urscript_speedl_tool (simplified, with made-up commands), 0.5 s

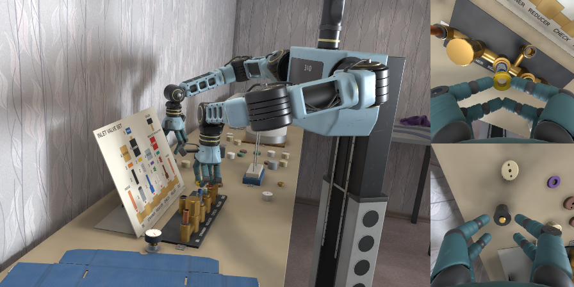R -140 450 1587, 0 100 0, 92 0 -39, 39, tips 19 -28 131, 19 28 131, -19 27 131, -19 -28 131. L 3 438 1155, -1 100 0, -29 0 96, 21, tips 19 18 109, 19 -19 109, -19 -7 109, -19 7 109. Base. Camera 1348, 2 25 97, 100 -7 0

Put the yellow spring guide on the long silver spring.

right: speedl(in_tool([0.000, 0.000, 0.000, 0.00, 0.00, 0.00]), a=5)
right: rq_move(166)
right: set_thumb([0.000, 0.000, 0.000])
right: set_index([0.000, 0.000, 0.000])
right: set_middle([0.000, 0.000, 0.000])
right: set_ring([0.000, 0.000, 0.000])
left: speedl(in_tool([0.001, -0.003, 0.019, 0.02, 0.00, 0.00]), a=5)
left: rq_move(240)
left: set_thumb([0.000, 0.000, 0.000])
left: set_index([0.000, 0.000, 0.000])
left: set_middle([0.000, 0.000, 0.000])
left: set_ring([0.000, 0.000, 0.000])
set_base([0.000, 0.000, 0.000])
